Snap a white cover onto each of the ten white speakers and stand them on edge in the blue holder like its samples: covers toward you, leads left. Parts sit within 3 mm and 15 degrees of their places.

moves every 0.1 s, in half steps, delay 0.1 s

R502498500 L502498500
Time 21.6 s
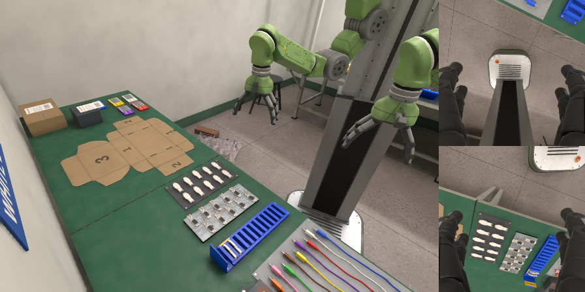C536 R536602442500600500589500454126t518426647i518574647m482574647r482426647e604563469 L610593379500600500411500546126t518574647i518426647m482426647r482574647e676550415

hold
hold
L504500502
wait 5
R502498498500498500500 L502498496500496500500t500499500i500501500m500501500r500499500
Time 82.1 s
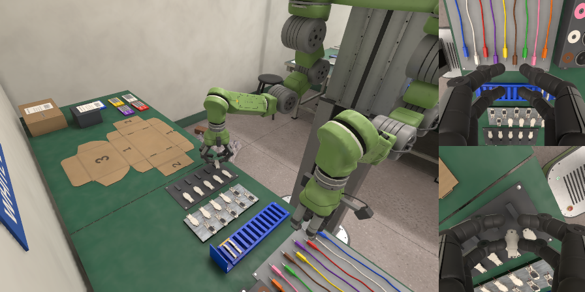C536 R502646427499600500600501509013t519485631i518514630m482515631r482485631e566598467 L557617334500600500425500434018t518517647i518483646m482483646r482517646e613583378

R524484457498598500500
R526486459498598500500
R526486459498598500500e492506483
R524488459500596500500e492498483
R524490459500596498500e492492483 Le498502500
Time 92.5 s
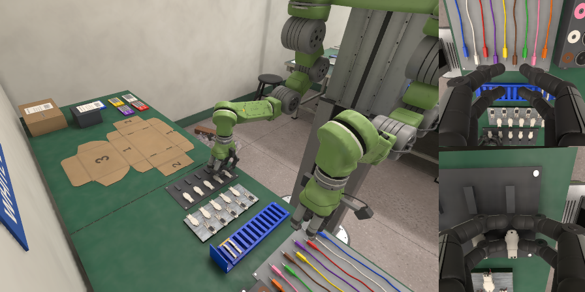C536 R508656423500600500575500567002t519489628i518507627m482515630r482485630e570600469 L557617334500600500425500434018t518517647i518483646m482483646r482517646e613583378

Rm500499500r500501500
hold
R502494502i500501500
R502486500500502500500
R507470493500520500500m500499500
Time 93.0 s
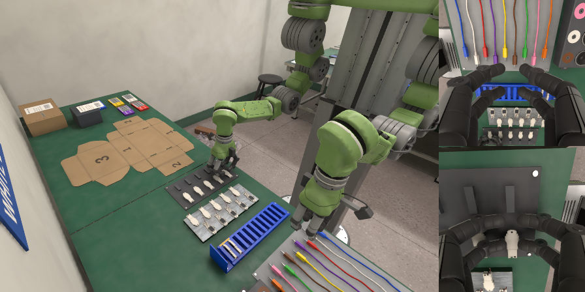C536 R508655424500600500575500566012t519485630i518514631m482515631r482485631e570599469 L557617334500600500425500434018t518517647i518483646m482483646r482517646e613583378

R512458483500544500500
R519458474500568500500
R524466467500584498500
R525474465500592498500
R525478465500596500500r500502500
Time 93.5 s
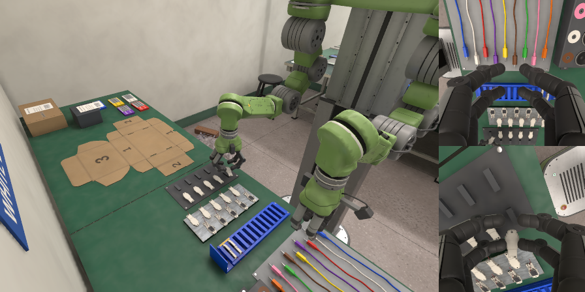C536 R513646416500600500599500510013t519485630i518514631m482515631r482485631e569599467 L557617334500600500425500434018t518517647i518483646m482483646r482517646e613583378

R525482465500596500500
R527484465498594498500
R527486465498594498500m500498499
R525486465500596500500r500502499e494498483
R525488465500596500500e494490483
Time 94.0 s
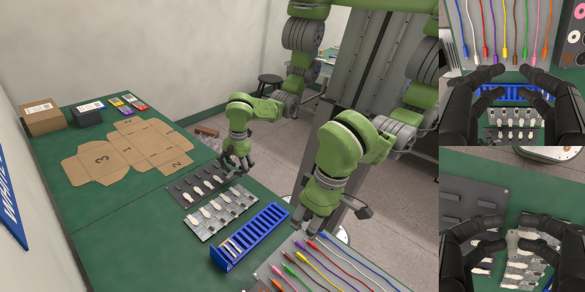C536 R519642407500600500572500430013t519485630i518514631m482515631r482485631e567601464 L557617334500600500425500434018t518517647i518483646m482483646r482517646e613583378

R527490465500594500500e496492483
R527492465498594498500r500502498e496494483
R525490465498596498500e496494483
R525492465498596500500m500498498e496496481
R527494465500596500500e496498481
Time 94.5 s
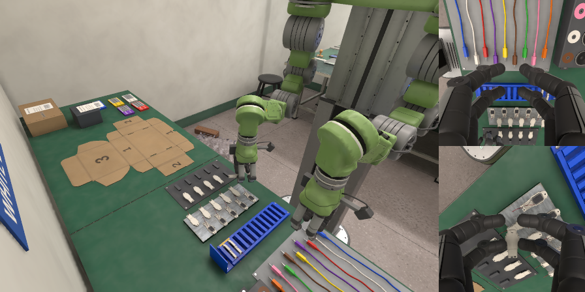C536 R525640398500600500501500400013t519485630i518514631m482515631r482485631e566599460 L557617334500600500425500434018t518517647i518483646m482483646r482517646e613583378

R527496465500596500500e497498479
R525496465498592500500m500497499e497498479
R520500472498576500500e498500484
R514502482498554500500
R509502493498530500500
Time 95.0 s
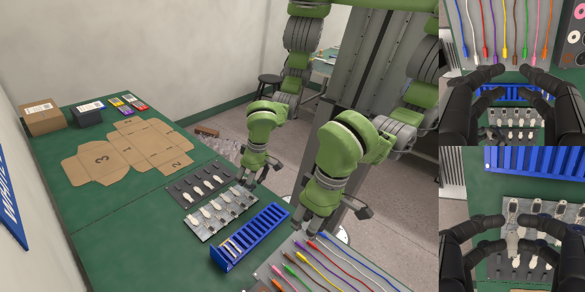C536 R531639389500600500431500428013t519485630i518514631m482515631r482485631e566599455 L557617334500600500425500434018t518517647i518483646m482483646r482517646e613583378

R504500499
hold
hold
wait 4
R507514495500502498500
R512528487
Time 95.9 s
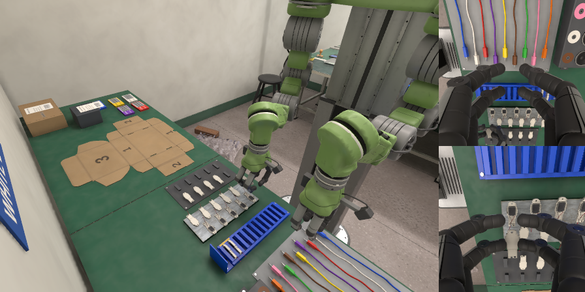C536 R532640389500600499425499434013t519485630i518514631m482515631r482485631e566600455 L557617334500600500425500434018t518517647i518483646m482483646r482517646e613583378

R514542484502504500500m500496498r500503498
R514548484
R509542489500504500500
R505532495
R502522500
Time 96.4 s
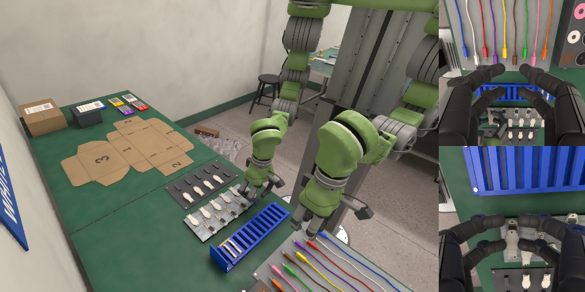C536 R535651385501600501423501436013t519485630i518514631m482515631r482485630e566606453 L557617334500600500425500434018t518517647i518483646m482483646r482517646e613583378

R502514502r500504499
R502508502
hold
hold
R500500502t500497501i500503500m500499499r500501499
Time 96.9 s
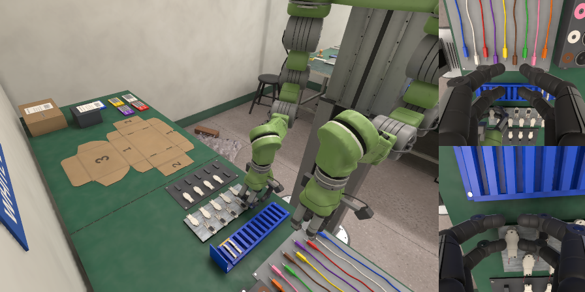C536 R535654385501600501423501436013t519485630i518514631m482515631r482485631e566607453 L557617334500600500425500434018t518517647i518483646m482483646r482517646e613583378

Rt500494501i500506500m500503499r500497499
Rt500495500m500504499r500496498
R502498502m500505500r500495499
Rr500496501
hold
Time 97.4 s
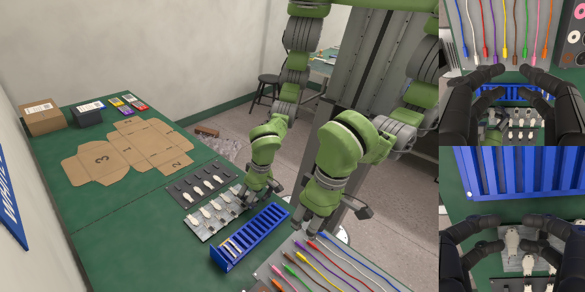C536 R535654385501600500423501436024t519480631i518520631m482518630r482482629e566607453 L557617334500600500425500434018t518517647i518483646m482483646r482517646e613583378

hold
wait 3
R502496502
R502492502
R500488500
hold
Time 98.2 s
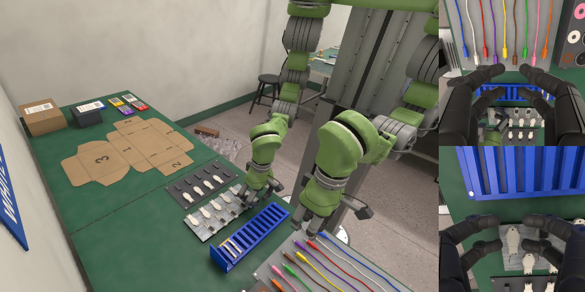C536 R535653385501600500423501436024t519480630i518520631m482520630r482480631e566607453 L557617334500600500425500434018t518517647i518483646m482483646r482517646e613583378

hold
R502498502
hold
R502498502496500499500t500504500i500497500m500498501r500503500
R504500499483500490500t500506500i500495500m500496501r500505500
R504500497472500480500i500495500m500495500r500505500
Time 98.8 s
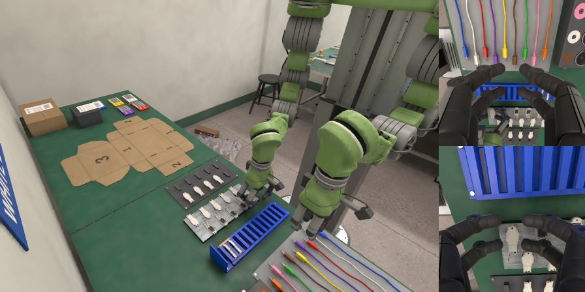C536 R535652385502600498423500436021t519482630i518519631m482519631r482481631e566607453 L557617334500600500425500434018t518517647i518483646m482483646r482517646e613583378

R504498499480500483500t500504500i500495500m500495500r500505500
R502498500491500493500i500495500m500495500r500505500
Rt500502500i500495500m500495500r500505500
Rt500503500i500495500m500495500r500505500
Rt500503500i500495500m500495500r500505500
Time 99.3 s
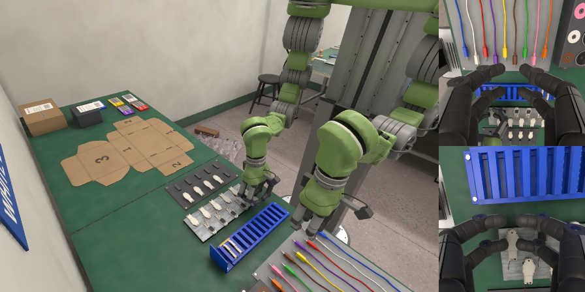C536 R536652383511598486423500436008t519487630i518512631m482512631r482488631e566610457 L557617334500600500425500434018t518517647i518483646m482483646r482517646e613583378

R502500502t500504500i500495500m500495500r500505500
R502504502t500504500i500495500m500495500r500505500
R502512502t500504500i500496500m500496500r500504500
R502520502t500504500
R504526502t500501499i500497498m500496498r500504498
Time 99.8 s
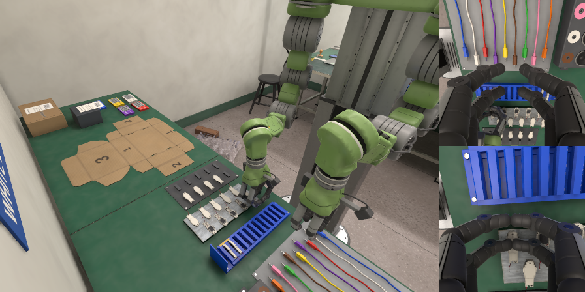C536 R536654383511598486423500436000t519492631i518506631m482506631r482494631e566610457 L557617334500600500425500434018t518517647i518483646m482483646r482517646e613583378

R505536505t500501498i500496497m500496498r500504498
R505544507i500495497r500504499
R505542509i500496498m500497501r500503501
R505536509
R503520506m500497503
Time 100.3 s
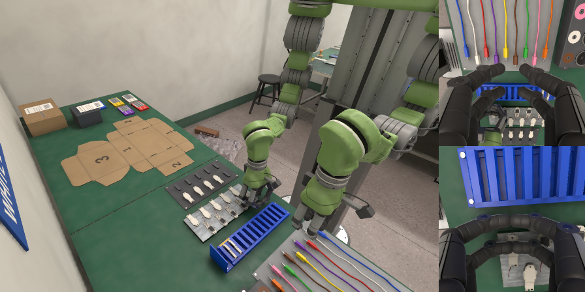C536 R536655383508599486423498437000t519492630i518505630m482506626r482495625e566611457 L557617334499600500425500434018t518517647i518483646m482483646r482517646e613583378

R499504506r500502504
R498490504m500498503
R495476505498492498500r500501502
R486462516498460504500t500498500i500502500m500503501r500497501
R472456529494426511500t500491500i500511500m500511500r500489500
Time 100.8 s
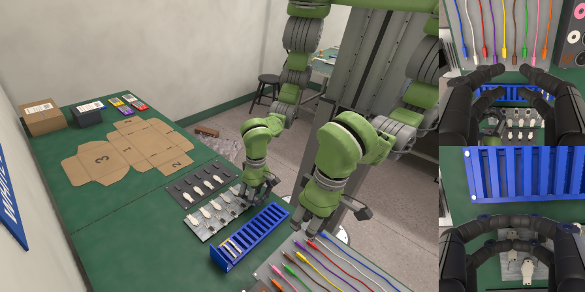C536 R535652384510599487426499432000t519492630i518505630m482507630r482494630e566610457 L556618334500600500425500434018t518517647i518483646m482483646r482517646e613583378

R465466536494406513500t500487502i500516500m500516500r500484500
R463478538494400515500t500489500i500515500r500486500
R461486537496398514500t500494500
R459488535498396514500
R459490535498396514500m500501500r500499500
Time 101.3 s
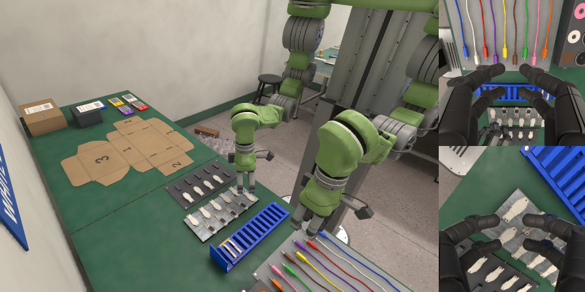C536 R525645393508599490504490401026t519479630i518521630m482522630r482478630e565603459 L557617334500600500425500434018t518517647i518483646m482483646r482517646e613583378

R461492537498398514500
R463494538498398512500m500499500r500501500
R463496538499396510500
R463496538499396510500
R461496537501398510500
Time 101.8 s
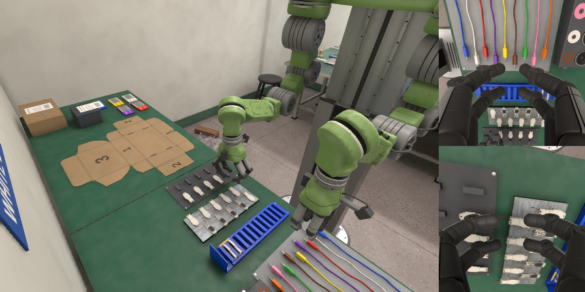C536 R514643403505600494584492446027t519478630i518522630m482522630r482478630e563597461 L557617334500600500425500434018t518517647i518483646m482483646r482517646e613583378

R461500537501398510500
R461500535501396508500
R461502535503396506500
R463506536503400506500e490492501
R470510530503418506500e494502503
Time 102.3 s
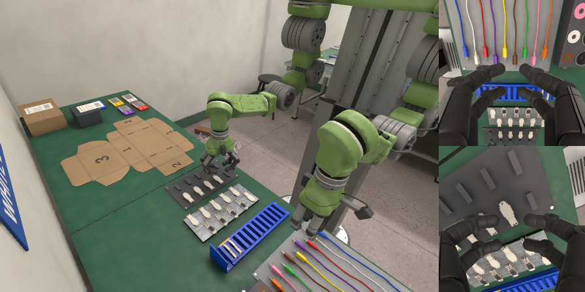C536 R503644412502600499593498536027t519478630i518522630m482522630r482478630e561592462 L557617334500600500425500434018t518517647i518483646m482483646r482517646e613583378

R479512521501442504500
R489508511502470502500
R498502504500490502500
R502498500500498502500
hold
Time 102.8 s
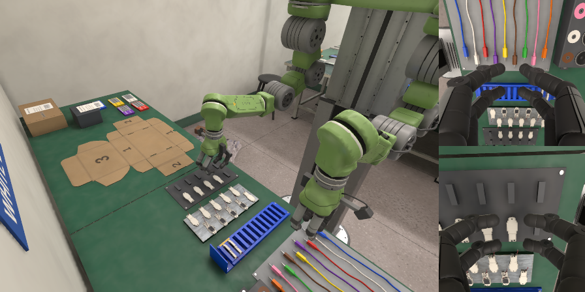C536 R499646416500600500575500567027t519478630i518522630m482522630r482478630e560592462 L557617334500600500425500434018t518517647i518483646m482483646r482517646e613583378

R502502500
R502522502
R502542502
R502544500
R502534500
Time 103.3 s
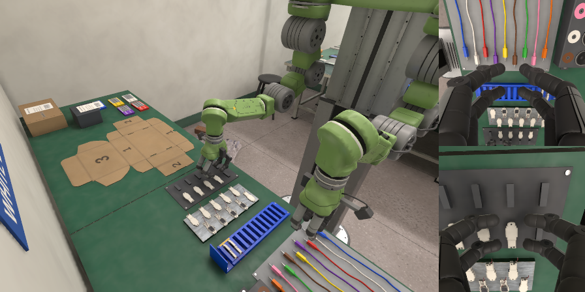C536 R499652416500600500575500567027t519478630i518522630m482522630r482478630e561594462 L557617334500600500425500434018t518517647i518483646m482483646r482517646e613583378

R502520502
R502510502t500502500i500497500m500498500r500502500
Rt500505500i500495500m500495500r500504500
Rr500504500
Ri500495500m500495500r500504500
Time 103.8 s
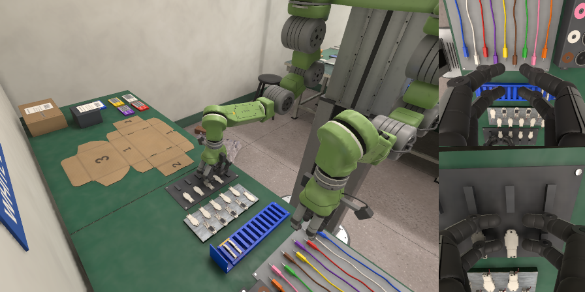C536 R499656416500600500575500567021t519481630i518519630m482519630r482480630e561596463 L557617334500600500425500434018t518517647i518483646m482483646r482517646e613583378

Rt500502500i500496500m500496500r500504500
Rt500502500
Rt500501499i500497499m500497499r500503499
Rt500506497i500489495m500489495r500510495
Rt500500499i500498499m500498499r500502499
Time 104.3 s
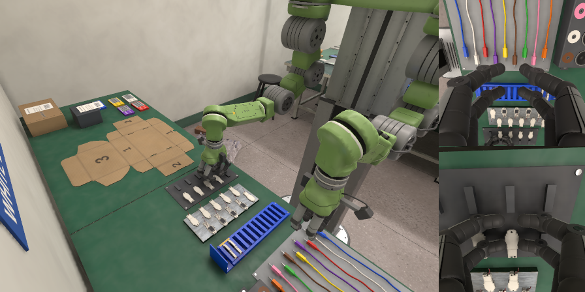C536 R499656416500600500575500567013t519485630i518514630m482515630r482485630e561596463 L557617334500600500425500434018t518517647i518483646m482483646r482517646e613583378

Rt500503498i500494497m500492496r500508496
Rt500498502i500506503m500500501r500501501
hold
hold
R502494500r500501500
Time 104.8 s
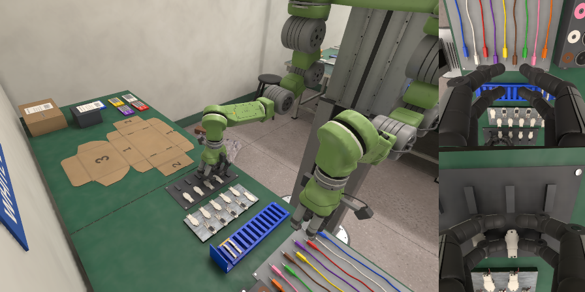C536 R499656416500600500575500567011t519486630i518513630m482515631r482485631e561596463 L557617334500600500425500434018t518517647i518483646m482483646r482517646e613583378

R502486498500502500500m500500499
R507470493500520500500
R512460483500542500500
R519460474500568500500
R524464469500586500500m500499500
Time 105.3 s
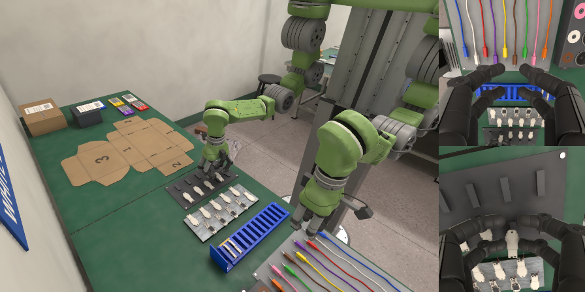C536 R501649413500600500587500550013t519485631i518514631m482515631r482485631e561595462 L557617334500600500425500434018t518517647i518483646m482483646r482517646e613583378

R527472465500592500500
R525478463500594500500
R525484465498596498500r500501499
R525484465498596498500
R527486465500594500500e496504483
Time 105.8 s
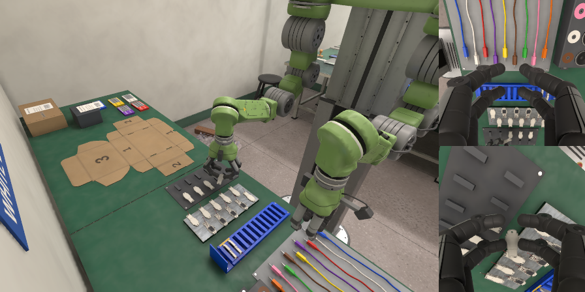C536 R507643404500600500594500467013t519485631i518514631m482515631r482485631e560597459 L557617334500600500425500434018t518517647i518483646m482483646r482517646e613583378

R527486465500594500500m500498499
R527488465498596500500
R527490465498596500500
R527492465500594500500
R525492465500594498500
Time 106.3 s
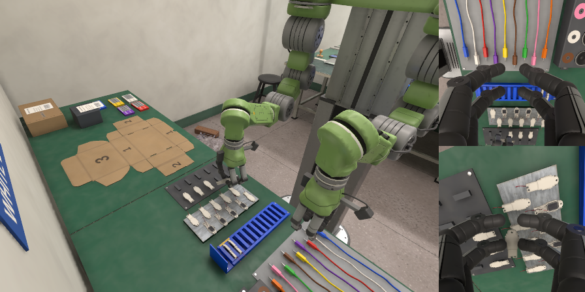C536 R514640394499600500535500407013t519485631i518514631m482515631r482485631e560599454 L557617334500600500425500434018t518517647i518483646m482483646r482517646e613583378

R525492465498596500500e497500479
R525492465498596500500e500494482
R527494465498594500500m500498499e501494480
R524498467500592500500e499498480
R520500472500576500500r500502499e498500484
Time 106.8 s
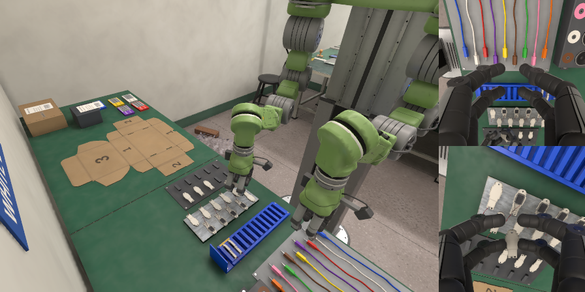C536 R521639385500600500452500412013t519485631i518514631m482515631r482485631e559599448 L557617334500600500425500434018t518517647i518483646m482483646r482517646e613583378

R514502482498554500500e500508488 Le498498498
R509502491498530500500
hold
hold
hold
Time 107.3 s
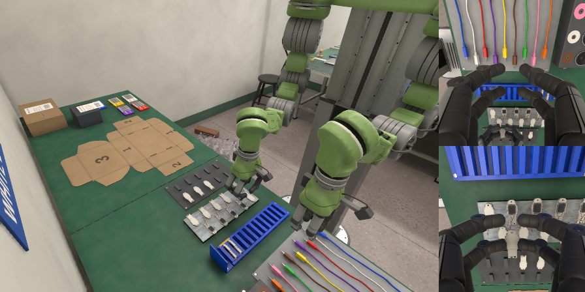C536 R523640381500600500425500434013t519485631i518514631m482515631r482485631e559600445 L557617334500600500425500434018t518517647i518483646m482483646r482517646e614582378

R507512495m500497499
R514526488500498500500
R518540482500496500500
R516548482r500503499
R512544487498498500500
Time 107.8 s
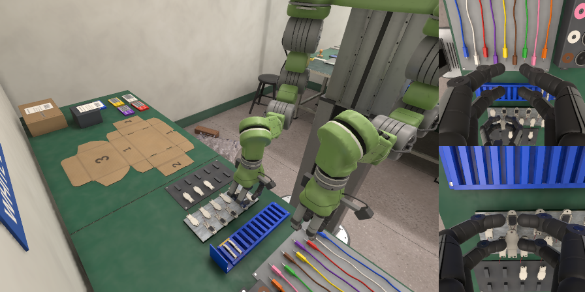C536 R526648377500600501426500432013t519485631i518514631m482515631r482485631e560604444 L557617334500600500425500434018t518517647i518483646m482483646r482517646e614583378

R507534495
R504522501
R502514502
R500508502
R500504502m500497498
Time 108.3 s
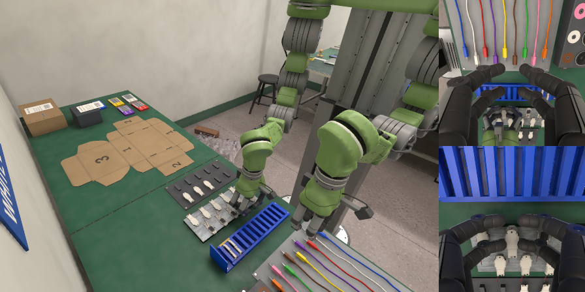C536 R527654377500600500427500432013t519485631i518514631m482515631r482485631e561607444 L557617334500600500425500434018t518517647i518483646m482483646r482517646e614583378

hold
Rt500497500i500503500m500500498r500500499
R502498502t500494500i500506500m500504499r500496499
Rm500505499r500495499
Rm500505500
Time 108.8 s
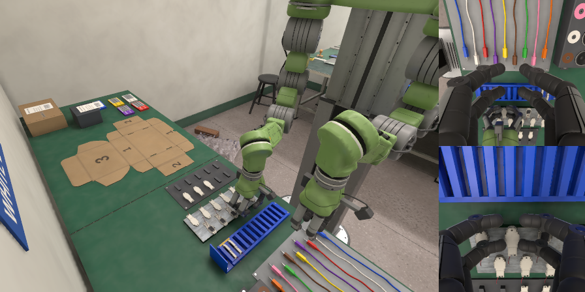C536 R527654377500600500427500432020t519481631i518518631m482516629r482483630e561607444 L557617334500600500425500434018t518517647i518483646m482483646r482517646e614583378

Rm500503501
Rr500499501
Rm500501501
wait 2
R502496502
hold
R500492502
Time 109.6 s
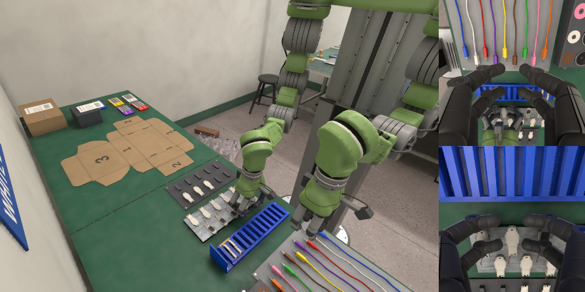C536 R527654377500600500427500432025t519479631i518520631m482520630r482480631e561607445 L557617334500600500425500434018t518517647i518483646m482483646r482517646e614583378

R500490502
R502492502
R502496502
hold
hold
R504500497485498488500t500503500i500497500m500497500r500503500
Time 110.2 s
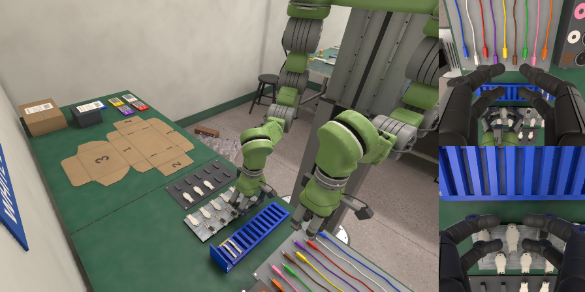C536 R527652377500600500427500432025t519479631i518520631m482520630r482480631e561607444 L557617334500600500425500434018t518517647i518483646m482483646r482517646e614583378

R507502495475498477500t500505500i500495500m500495500r500505500
R504500497480498481500i500495500r500505500
Rt500504500i500495500m500495500r500505500
Ri500495500m500495500r500505500
Rt500503500i500495500m500495500r500505500
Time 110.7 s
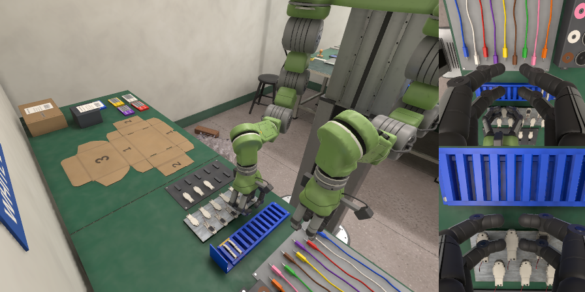C536 R528652375512599488428500431015t519484631i518515631m482515630r482485631e560609447 L557617334500600500425500434018t518517647i518483646m482483646r482517646e614583378

Rt500503500i500495500m500495500r500505500
R502500502t500504500i500495500m500495500r500505500
R502506502t500504500i500495500m500495500r500505500
R502512502t500504500i500495500m500495500r500505500
R502520502t500504500i500496500m500496500
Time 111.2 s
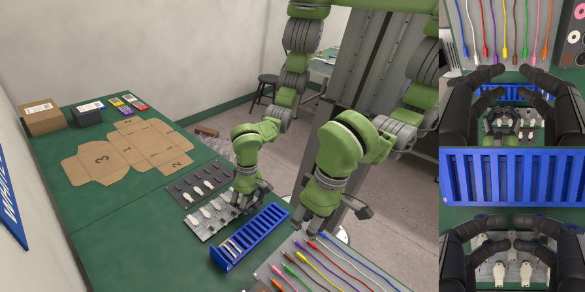C536 R528653375512599488428500431003t519489631i518508631m482508631r482492631e560609447 L557617334500600500425500434018t518517647i518483646m482483646r482517646e614583378

R503526504t500504500r500503500
R505536507i500499499m500500501r500500501
R505544509t499501498i500496497m500496499r500503499
R505544509t499501498i500495497m500497500r500502501
R503538508t500501498m500497502
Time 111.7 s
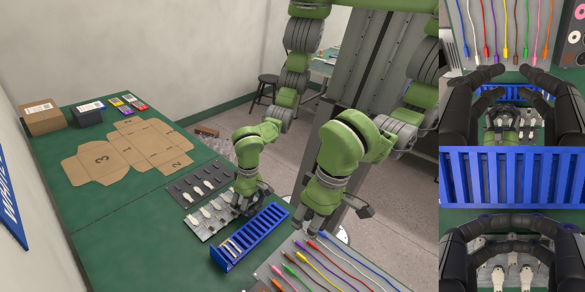C536 R529655375510599487428498431000t519493631i518506631m482506627r482495626e560610448 L557617334499600500425500434018t518517647i518483646m482483646r482517646e613583378

R501522508
R499504506m500498504r500501504
R499490504i500497499m500498503
R497476506499494496500
R486462516496462501500t500498500i500502500m500503501r500497501
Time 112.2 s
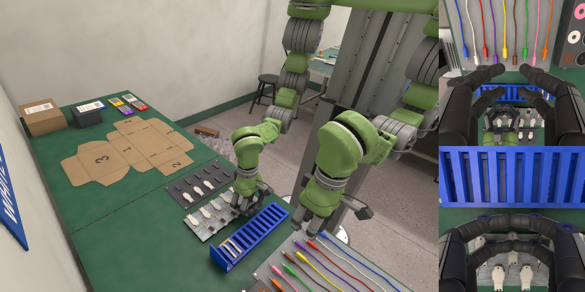C536 R528654375510599489428500431000t519492630i518505630m482507629r482494629e560610447 L557618334500600500425500434018t518517647i518483646m482483646r482517646e613583378

R472456529493428509500t500491502i500511500m500511501r500489501
R463466538492408513500t500487501i500516500m500515501r500484501
R459478539494402515500t500489501i500515500m500513500
R459486537496400514500i500509500r500492500
R459488537496400514500t500498499
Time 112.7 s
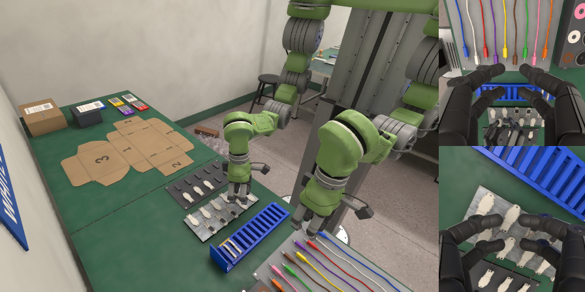C536 R521646382509599490482492402021t519480632i518518630m482519631r482481631e558605449 L557617334500600500425500434018t518517647i518483646m482483646r482517646e614582378

R459490537496398512500m500501500
R461492537496398512500
R461494537498400512500m500499500r500501500
R459494537498400512500
R459496537499398510500
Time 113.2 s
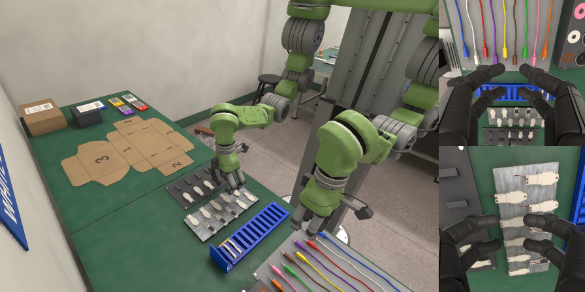C536 R509644392506600494567491427027t519478631i518522630m482522630r482478631e556599452 L557617334500600500425500434018t518517647i518483646m482483646r482517646e614582378

R459498537501398510500
R461500537501400508500
R461500537501400508500
R461502537501398506500
R463504536503402506500
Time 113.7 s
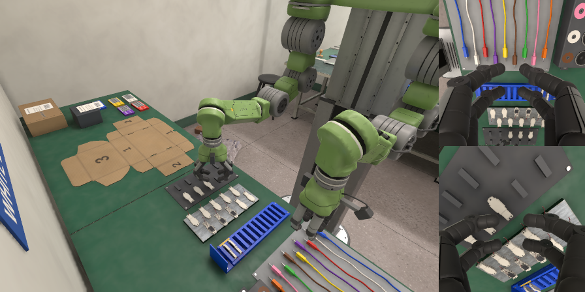C536 R498644401503600498599497510027t519478631i518522630m482522630r482479631e553594454 L557617334500600500425500434018t518517647i518483646m482483646r482517646e614583378

R470508528503420506500
R479512521501442504500
R488508513500470502500
R497502506500490502500
Re500484498
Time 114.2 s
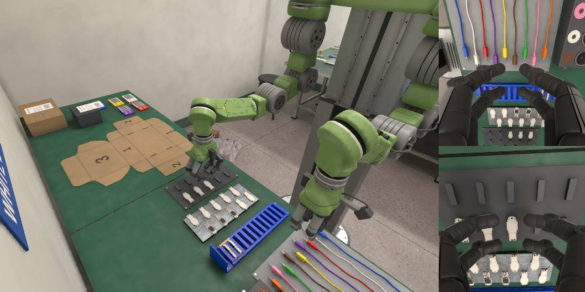C536 R491646408500600500575500566027t519478631i518522630m482522630r482479631e551591455 L557617334500600500425500434018t518517647i518483646m482483646r482517646e614583378

hold
hold
R502522500
R502544500e498514500
R502546502e498512500
